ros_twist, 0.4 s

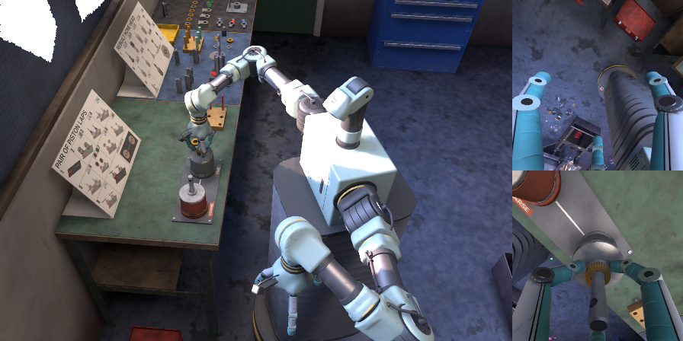R 390 -438 122, 2 1 -100, 4 -100 0, 42, tips 0 -29 147, 25 15 147, -24 14 147. L 305 368 385, 0 0 -100, 72 -70 0, 142, tips 0 82 147, 71 -41 147, -71 -41 147. Base. Camera 533 850 1390, -19 -65 -73, -97 25 2

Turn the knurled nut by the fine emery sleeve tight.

right_twist: {linear: {x: 0.001, y: 0.002, z: 0.002}, angular: {x: -0.03, y: -0.02, z: 1.94}}
right_gripper: {position: 0.045}
right_thumb: {thumb_x: 0.000, thumb_y: 0.000, thumb_z: 0.000}
right_index: {index_x: 0.000, index_y: 0.000, index_z: 0.000}
right_middle: {middle_x: 0.000, middle_y: 0.000, middle_z: 0.000}
left_twist: {linear: {x: 0.000, y: 0.000, z: 0.000}, angular: {x: 0.00, y: 0.00, z: 0.00}}
left_gripper: {position: 0.142}
left_thumb: {thumb_x: 0.000, thumb_y: 0.000, thumb_z: 0.000}
left_index: {index_x: 0.000, index_y: 0.000, index_z: 0.000}
left_middle: {middle_x: 0.000, middle_y: 0.000, middle_z: 0.000}
cmd_vel: {linear: {x: 0.000, y: 0.000}, angular: {z: 0.000}}
